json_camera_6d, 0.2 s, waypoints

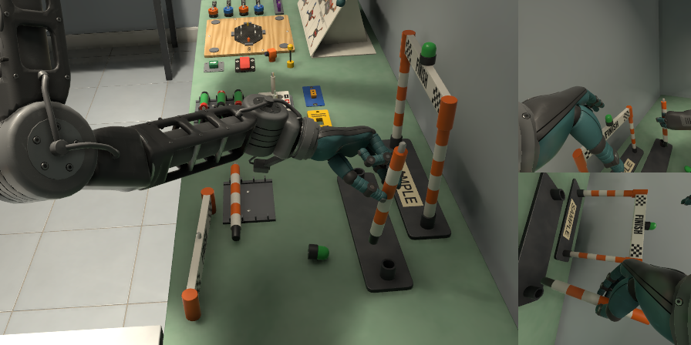R 197 24 887, 66 73 -15, 69 -53 49, 14, tips 15 30 124, 24 59 126, 7 60 125, -10 43 55. L 199 -320 1021, 9 99 9, -82 2 58, 96, tips 15 12 123, 21 -106 124, 4 -106 125, -13 -107 122. Camera 757, -5 -79 -61
{"right": {"position": [0.197, 0.024, 0.887], "rotation": [-0.281, 0.430, 0.858, 0.695, -0.525, 0.491], "gripper": 0.014, "thumb": [0.015, 0.030, 0.124], "index": [0.024, 0.059, 0.126], "middle": [0.007, 0.060, 0.125], "ring": [-0.010, 0.043, 0.055]}, "left": {"position": [0.199, -0.320, 1.021], "rotation": [-0.570, 0.131, -0.811, -0.817, 0.021, 0.577], "gripper": 0.096, "thumb": [0.015, 0.012, 0.123], "index": [0.021, -0.106, 0.124], "middle": [0.004, -0.106, 0.125], "ring": [-0.013, -0.107, 0.122]}}

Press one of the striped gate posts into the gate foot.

{"right": {"position": [0.205, 0.028, 0.876], "rotation": [-0.243, 0.563, 0.790, 0.648, -0.512, 0.563], "gripper": 0.000, "thumb": [0.018, 0.048, 0.119], "index": [0.022, 0.049, 0.122], "middle": [0.006, 0.052, 0.122], "ring": [-0.010, 0.042, 0.056]}, "left": {"position": [0.199, -0.320, 1.021], "rotation": [-0.570, 0.131, -0.811, -0.817, 0.020, 0.577], "gripper": 0.096, "thumb": [0.015, 0.012, 0.123], "index": [0.021, -0.106, 0.124], "middle": [0.004, -0.106, 0.125], "ring": [-0.013, -0.107, 0.122]}}
